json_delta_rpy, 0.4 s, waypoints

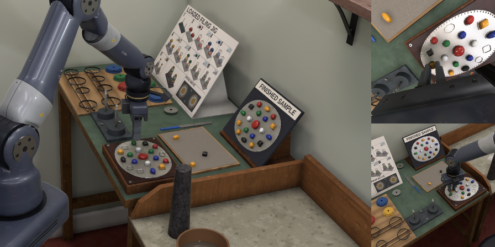R 505 -111 74, 0 0 -100, -83 -56 0, 14. Camera -943 -818 972, 83 32 -47, 39 -92 7

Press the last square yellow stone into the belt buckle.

{"arm": {"position": {"x": -29.7, "y": 20.5, "z": -7.7}, "rotation": {"roll": 0.1, "pitch": 0.4, "yaw": 12.0}, "grip": 0.00}}
